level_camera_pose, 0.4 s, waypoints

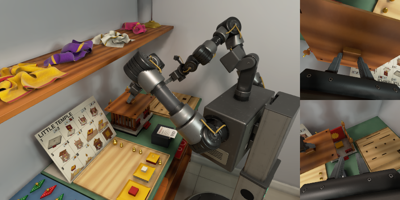R 113 536 1133, -55 71 43, 61 0 79, 34. L -112 606 1038, -45 87 20, -42 0 -91, 45. Base. Camera 884, 0 51 86, 100 0 0
R528634533445571543561500579034 L472652510455587520458500409045 B500500500

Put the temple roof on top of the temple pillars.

R528634533444571543561500579034 L476653533455587522457500410036
